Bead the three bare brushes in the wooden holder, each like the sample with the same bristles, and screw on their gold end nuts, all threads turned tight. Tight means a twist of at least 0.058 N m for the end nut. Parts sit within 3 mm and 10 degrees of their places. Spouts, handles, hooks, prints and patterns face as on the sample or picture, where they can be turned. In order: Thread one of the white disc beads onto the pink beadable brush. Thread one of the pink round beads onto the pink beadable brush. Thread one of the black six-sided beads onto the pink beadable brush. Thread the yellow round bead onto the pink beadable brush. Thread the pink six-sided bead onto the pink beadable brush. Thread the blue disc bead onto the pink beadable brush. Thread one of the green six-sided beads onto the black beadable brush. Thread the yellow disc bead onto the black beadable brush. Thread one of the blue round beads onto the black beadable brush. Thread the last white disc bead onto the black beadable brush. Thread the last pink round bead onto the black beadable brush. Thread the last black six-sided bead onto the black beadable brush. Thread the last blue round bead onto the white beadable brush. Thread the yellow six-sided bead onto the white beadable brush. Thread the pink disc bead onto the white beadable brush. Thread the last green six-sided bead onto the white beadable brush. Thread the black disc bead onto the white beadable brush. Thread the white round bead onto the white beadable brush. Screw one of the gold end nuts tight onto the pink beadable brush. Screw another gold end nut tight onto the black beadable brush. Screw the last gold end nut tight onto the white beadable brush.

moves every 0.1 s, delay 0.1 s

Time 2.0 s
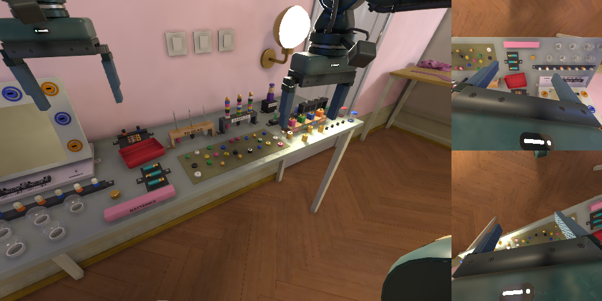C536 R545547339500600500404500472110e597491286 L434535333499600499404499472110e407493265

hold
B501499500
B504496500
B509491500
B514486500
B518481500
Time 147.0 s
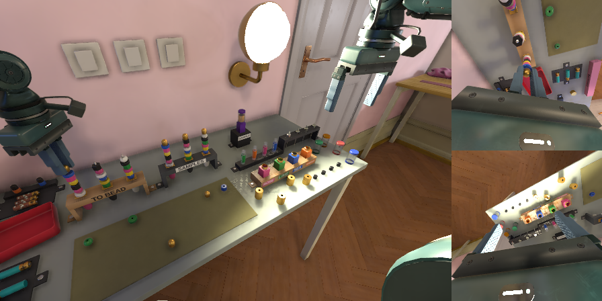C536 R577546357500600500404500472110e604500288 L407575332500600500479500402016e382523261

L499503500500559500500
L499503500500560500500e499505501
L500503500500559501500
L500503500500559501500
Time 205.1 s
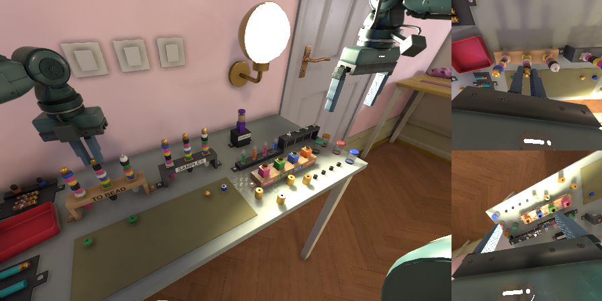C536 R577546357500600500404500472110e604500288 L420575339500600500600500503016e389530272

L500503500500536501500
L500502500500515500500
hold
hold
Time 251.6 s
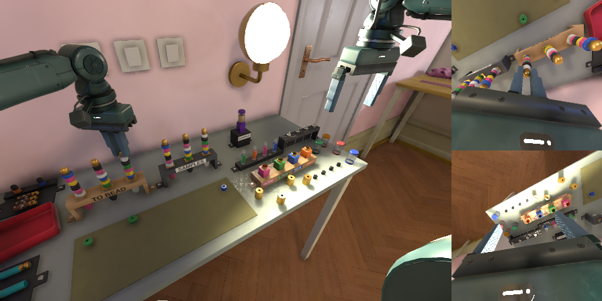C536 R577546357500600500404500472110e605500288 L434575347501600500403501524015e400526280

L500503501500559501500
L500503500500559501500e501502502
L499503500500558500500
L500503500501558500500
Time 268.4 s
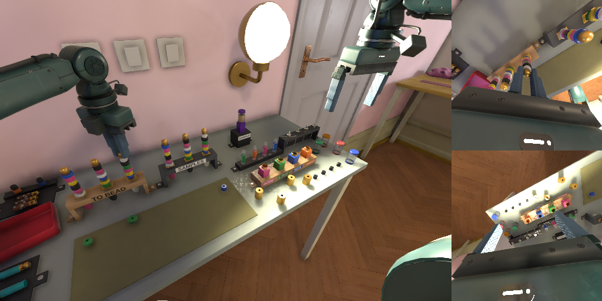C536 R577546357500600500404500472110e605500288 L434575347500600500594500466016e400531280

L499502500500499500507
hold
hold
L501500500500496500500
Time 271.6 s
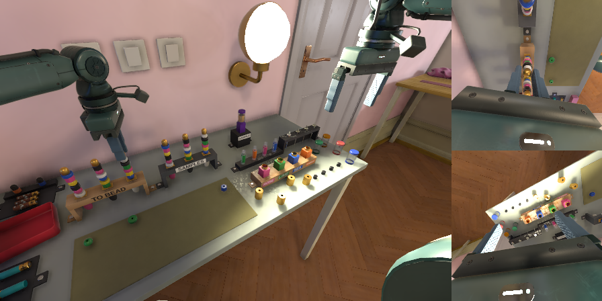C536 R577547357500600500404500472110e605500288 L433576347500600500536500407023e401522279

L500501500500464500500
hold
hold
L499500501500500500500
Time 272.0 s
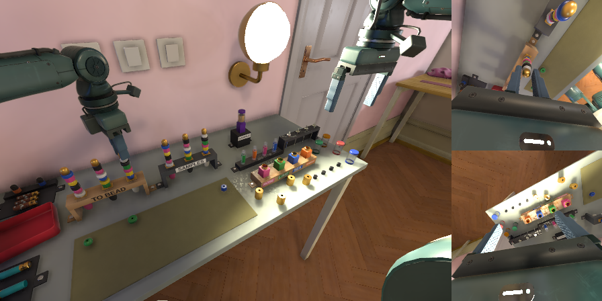C536 R577547357500600500404500472110e605500288 L434576347500600500572500430023e402520279

hold
L500500500
L500500499500500500478
hold
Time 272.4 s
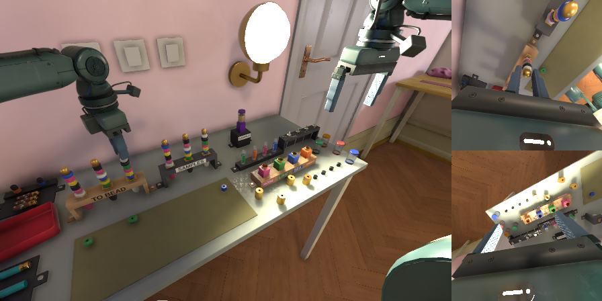C536 R577547357500600500404500472110e605500288 L433576347500600500572500430023e402520279

hold
hold
hold
hold
L500500500500523500500
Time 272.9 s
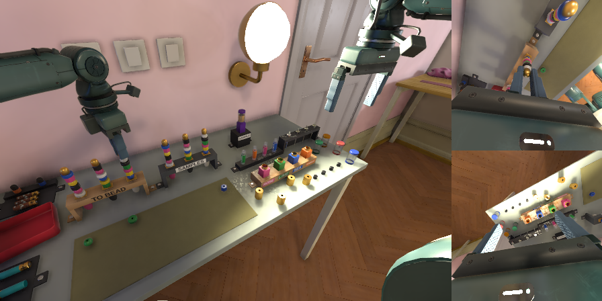C536 R577547357500600500404500472110e605500288 L433576347500600500572500430015e402520279

L500500500500547500500
L500501500500558500500e499505501
L500501501500558500500
L500501501501558500500
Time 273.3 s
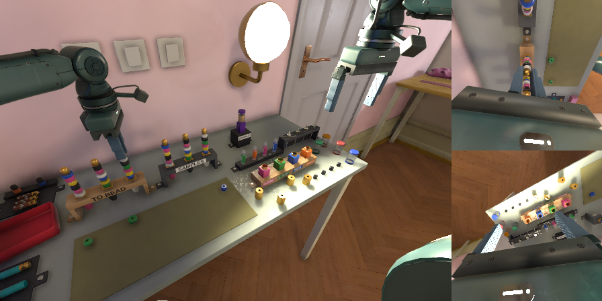C536 R577546357500600500404500472110e605500288 L433576347500600500517500402015e401522279

L500502501501559500500e498505500
L500502500501558501500
L500502500501558501500
L500502500500559500500e500504502
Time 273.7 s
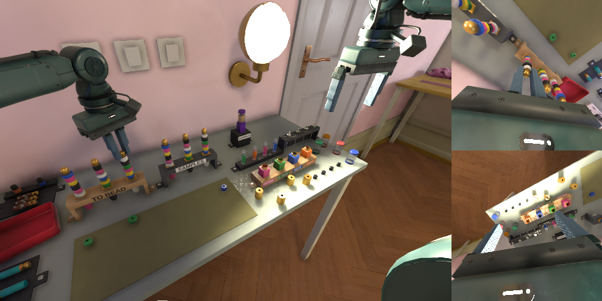C536 R577546357500600500404500472110e605500288 L434576347500600500439500421015e401524279

L500502500500559500500
L500502500500559501500
L500502500500559501500
L499502500500559500500e500503501
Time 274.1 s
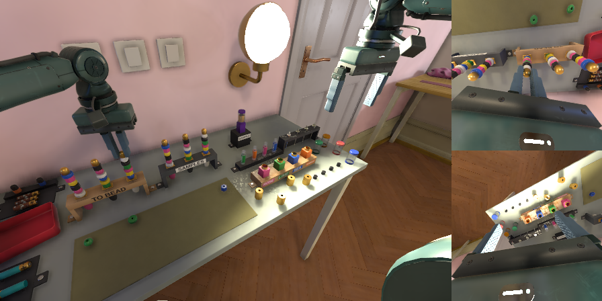C536 R577547357500600500404500472110e605500288 L434576347500600500400500493015e400526280

L499502500500559500500
L499502501501558500500
L500502501501558501500e500503501
L500502500501558501500
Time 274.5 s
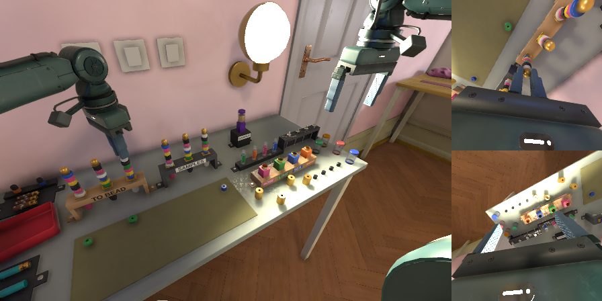C536 R577546357500600500404500472110e605500288 L434576347500600500436500576015e400528280

L500502500500558501500
L499502500500559500500e500502501
L499502500500558500500
L500502500501559500500
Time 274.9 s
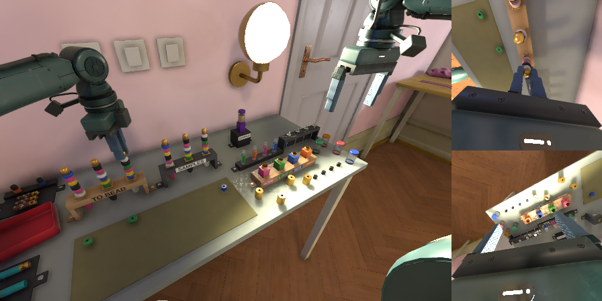C536 R577546357500600500404500472110e605500288 L433576347500600500513500599016e400529280

L500502500501559501500e499503500
L500502500501558501500
L500501500500559500500
L500501500500560500500e499501499
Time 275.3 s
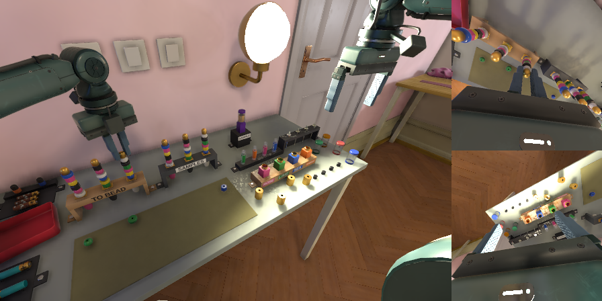C536 R577547357500600500404500472110e605500288 L433576347500600500575500566016e400529280

L500501500500559500500
L500501500501559500500
L500501501501555500500
L500501500500536500500
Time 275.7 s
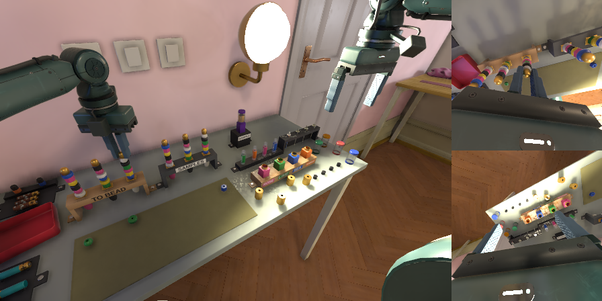C536 R577547357500600500404500472110e605500288 L433576347500600500599500489016e400531280

L500501500500515500500
hold
hold
L500501500500500500512
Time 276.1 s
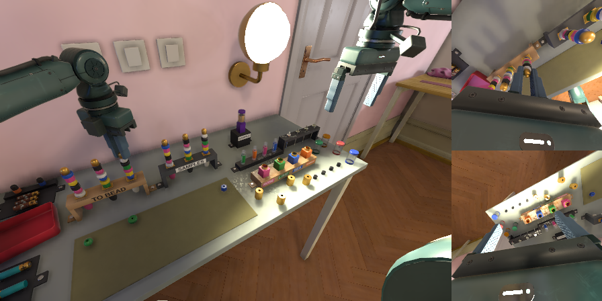C536 R577547357500600500404500472110e605500288 L433576347500600500594500467015e400531280

hold
L500500500
hold
L500498500
L500492500500496500500e501492499
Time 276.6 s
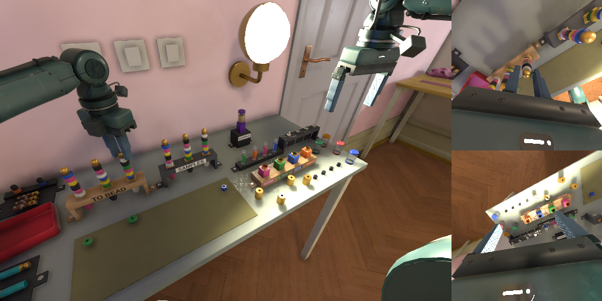C536 R577547357500600500404500472110e605500288 L434576347500600500594500467027e400532280

L500484499500492500500
L504476495500487500500
L507473488500483500533
L511475481500481500500
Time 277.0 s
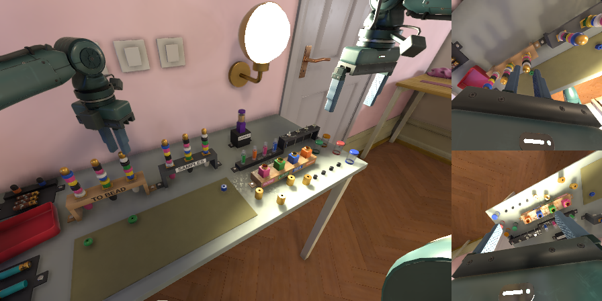C536 R577547357500600500404500472110e605500288 L434571346500600500597500477027e400528280

L514480475500481500500
L516483472499481500500
L517483471499480499500e492488490
L517483472500480499500e493487490
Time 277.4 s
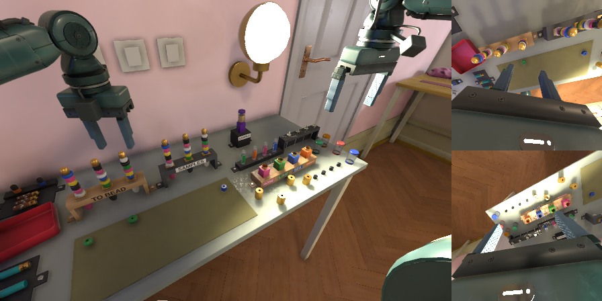C536 R577547357500600500404500472110e605500288 L439562336499600500600501504057e397524277

L516484472500481500500e495488491
L514487477499485500500e497491494
L510490483499489500500
L505495491499494500500
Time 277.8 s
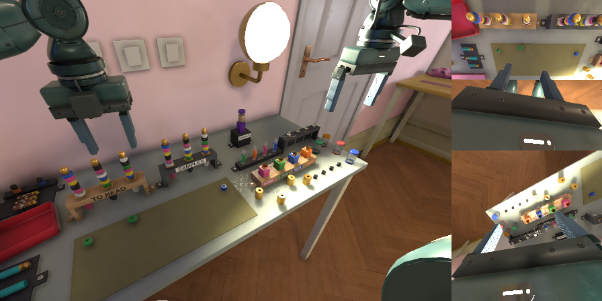C536 R577547357500600500404500472110e605500288 L446555324500600500595500532060e395518273

hold
hold
hold
hold
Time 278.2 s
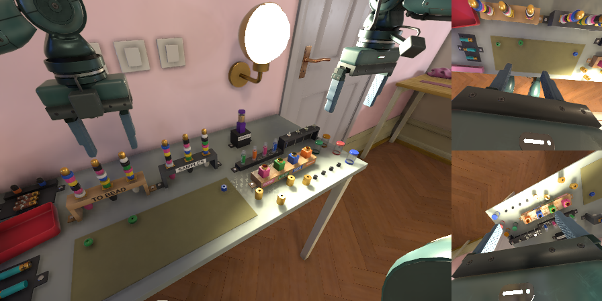C536 R577547357500600500404500472110e605500288 L447554323500600500594500535060e395518273

hold
hold
hold
hold
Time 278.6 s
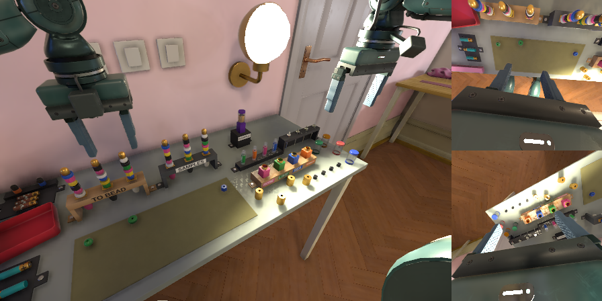C536 R577547357500600500404500472110e605500288 L447554323500600500594500535060e395518273

hold
hold
hold
hold
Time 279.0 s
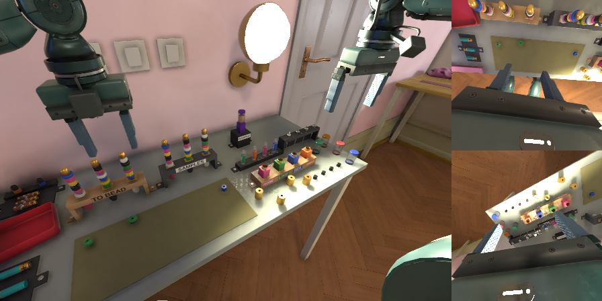C536 R577547357500600500404500472110e605500288 L447554323500600500594500535060e395518273

done
